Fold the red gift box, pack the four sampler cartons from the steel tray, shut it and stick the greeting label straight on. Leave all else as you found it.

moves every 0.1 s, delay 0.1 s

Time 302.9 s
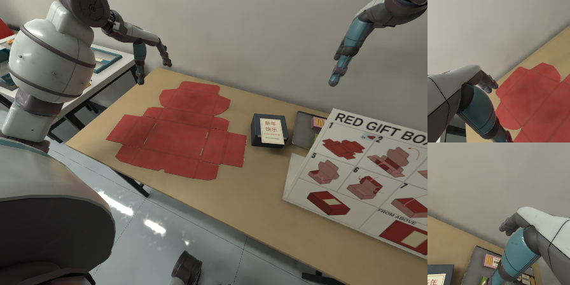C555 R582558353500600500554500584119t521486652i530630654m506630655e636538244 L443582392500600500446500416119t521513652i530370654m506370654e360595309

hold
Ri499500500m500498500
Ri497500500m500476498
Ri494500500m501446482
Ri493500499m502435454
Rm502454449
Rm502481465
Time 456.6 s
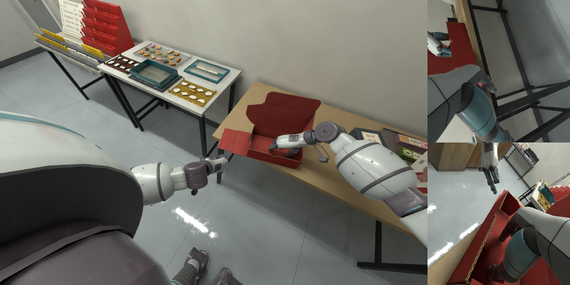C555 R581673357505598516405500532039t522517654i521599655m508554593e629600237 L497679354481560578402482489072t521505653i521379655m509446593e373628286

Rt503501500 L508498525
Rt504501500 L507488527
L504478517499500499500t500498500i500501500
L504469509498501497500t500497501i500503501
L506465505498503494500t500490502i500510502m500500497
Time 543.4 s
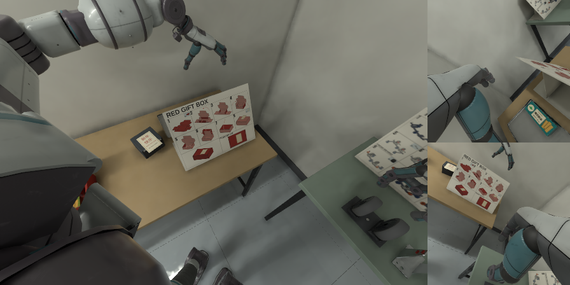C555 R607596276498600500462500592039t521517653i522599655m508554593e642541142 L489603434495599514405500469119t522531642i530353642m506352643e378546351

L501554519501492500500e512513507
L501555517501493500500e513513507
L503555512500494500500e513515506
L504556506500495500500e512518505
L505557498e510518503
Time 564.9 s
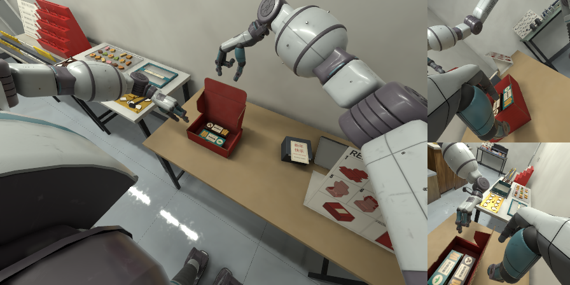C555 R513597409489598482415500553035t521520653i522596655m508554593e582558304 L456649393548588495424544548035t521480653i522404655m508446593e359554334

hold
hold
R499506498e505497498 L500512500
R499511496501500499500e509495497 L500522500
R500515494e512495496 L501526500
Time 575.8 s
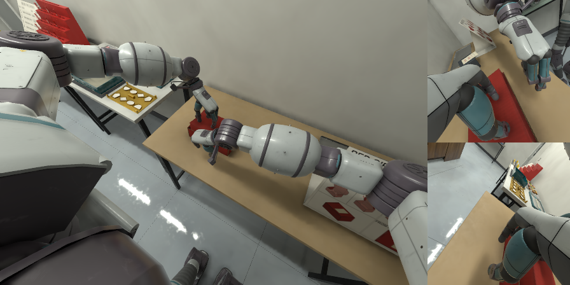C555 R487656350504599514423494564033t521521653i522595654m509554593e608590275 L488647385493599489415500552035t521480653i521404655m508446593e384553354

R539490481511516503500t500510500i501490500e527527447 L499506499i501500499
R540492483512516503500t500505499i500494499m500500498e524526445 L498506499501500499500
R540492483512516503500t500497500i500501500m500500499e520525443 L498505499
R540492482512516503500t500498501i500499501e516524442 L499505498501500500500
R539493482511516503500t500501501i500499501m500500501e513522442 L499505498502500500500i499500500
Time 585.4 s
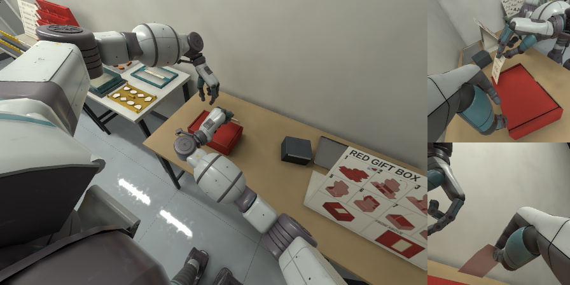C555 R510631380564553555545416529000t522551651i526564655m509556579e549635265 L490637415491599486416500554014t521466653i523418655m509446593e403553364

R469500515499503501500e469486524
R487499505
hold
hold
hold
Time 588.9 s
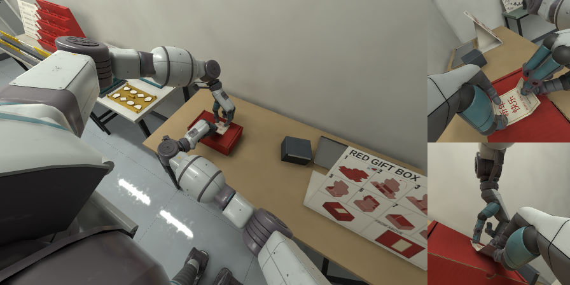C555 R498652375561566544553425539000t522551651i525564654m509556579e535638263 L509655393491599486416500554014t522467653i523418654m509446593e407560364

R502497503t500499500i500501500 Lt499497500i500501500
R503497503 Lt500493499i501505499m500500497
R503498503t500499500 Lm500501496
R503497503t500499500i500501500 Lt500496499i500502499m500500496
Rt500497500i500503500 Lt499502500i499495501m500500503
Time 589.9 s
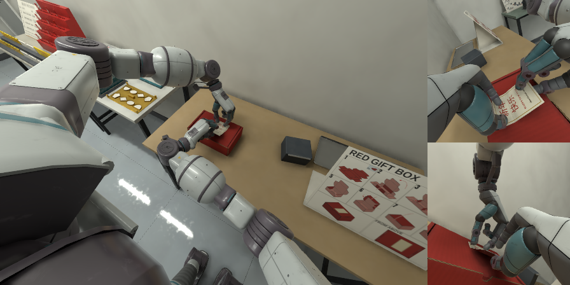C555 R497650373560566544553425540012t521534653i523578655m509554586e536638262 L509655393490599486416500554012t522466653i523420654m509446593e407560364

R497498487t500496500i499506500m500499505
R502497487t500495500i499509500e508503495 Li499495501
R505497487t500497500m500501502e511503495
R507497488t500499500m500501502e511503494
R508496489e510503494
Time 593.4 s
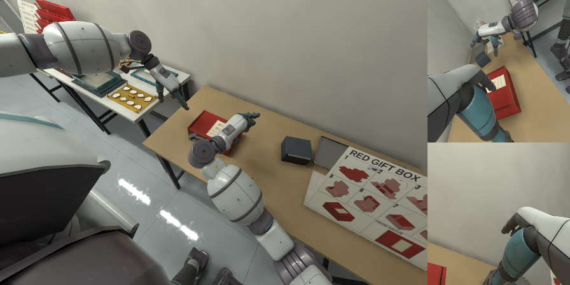C555 R532628358560566544553425540083t521486652i521627654m509554592e558646241 L451625396501600500408501539083t521512652i522372653m509446593e355543331

hold
R499499499
hold
R500500499
hold
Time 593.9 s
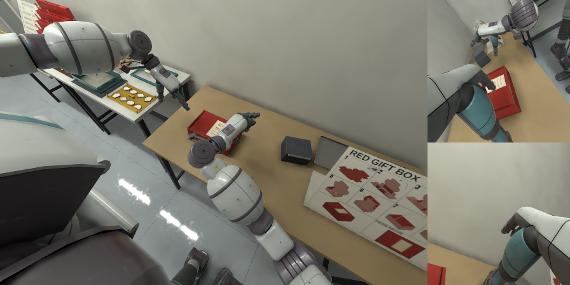C555 R532627358560566544553425540084t521486652i521627654m509554592e558647241 L451625396500600500408500539085t521514652i522370653m509446593e356543332

hold
L500500500
hold
hold
hold
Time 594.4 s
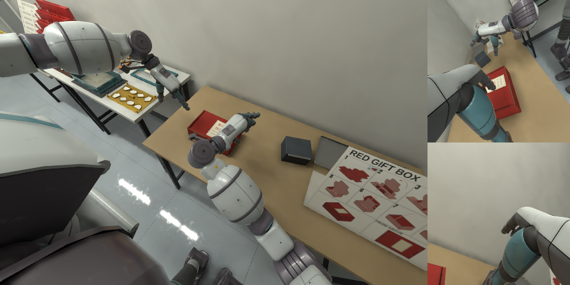C555 R532627358560566544553425540084t521486652i521627654m509554592e558647241 L451625396500600500408500539085t521514652i522370653m509446593e356543332

hold
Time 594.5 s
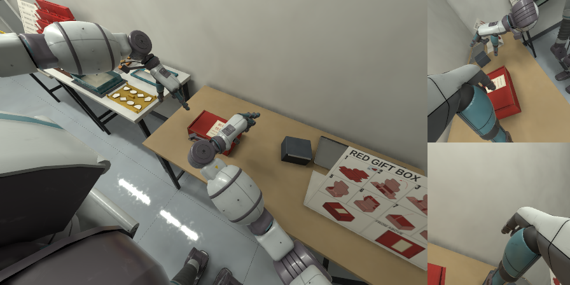C555 R532627358560566544553425540084t521486652i521627654m509554592e558647241 L451625396500600500408500539085t521514652i522370653m509446593e356543332

hold
hold
hold
hold
hold
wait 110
done
